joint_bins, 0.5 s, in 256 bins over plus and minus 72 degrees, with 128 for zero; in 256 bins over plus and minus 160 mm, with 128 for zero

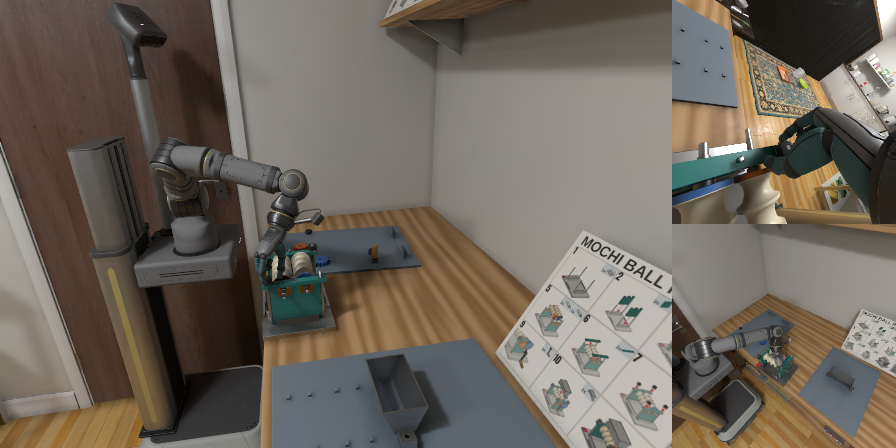R joints 88 49 66 87 103 -94 -57, 316 -400 959, 0 0 -100, -73 -68 0, 15, tips 16 22 104, 14 63 106, 5 36 62. Torso joints 521. Base. Camera 379 -1202 1391, 10 93 -37, 99 -13 -5

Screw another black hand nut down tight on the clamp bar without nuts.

130 128 128 128 128 129 126 48 127 127 128 128 128 128 128 128 128 128 128 128 128
